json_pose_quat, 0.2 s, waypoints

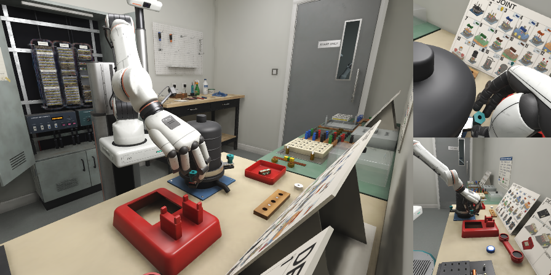R 660 -33 88, -5 25 -97, 99 17 -1, 24, tips 18 44 176, 35 90 178, 8 89 178, -13 57 87, -30 57 78. Base. Camera 1123 -361 361, -74 61 -29, 63 77 1
{"arm": {"position": [0.660, -0.033, 0.088], "rotation": [0.102, -0.640, -0.758, -0.080], "gripper": 0.024, "thumb": [0.018, 0.044, 0.176], "index": [0.035, 0.090, 0.178], "middle": [0.008, 0.089, 0.178], "ring": [-0.013, 0.057, 0.087], "little": [-0.030, 0.057, 0.078]}, "base": [0.000, 0.000, 0.000]}

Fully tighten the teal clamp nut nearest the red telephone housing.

{"arm": {"position": [0.661, -0.034, 0.088], "rotation": [0.115, -0.516, -0.846, -0.068], "gripper": 0.030, "thumb": [0.020, 0.041, 0.176], "index": [0.034, 0.091, 0.178], "middle": [0.008, 0.091, 0.178], "ring": [-0.014, 0.057, 0.089], "little": [-0.030, 0.055, 0.082]}}
